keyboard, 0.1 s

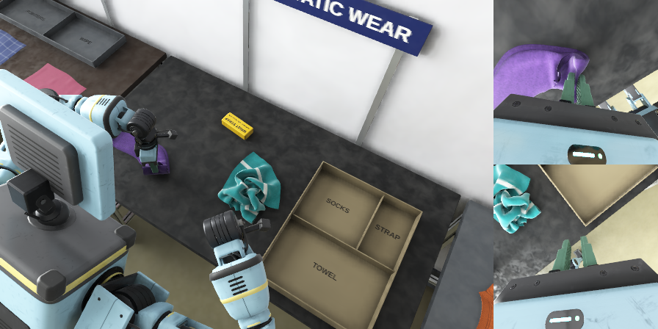R -5 991 342, 22 97 12, 51 -1 -86, 20. L -314 1137 684, 2 99 -16, 11 -16 -98, 7. Base. Camera 1184, 0 85 52, 100 0 0

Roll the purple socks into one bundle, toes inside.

L> a2 r2 w8 k5 l1
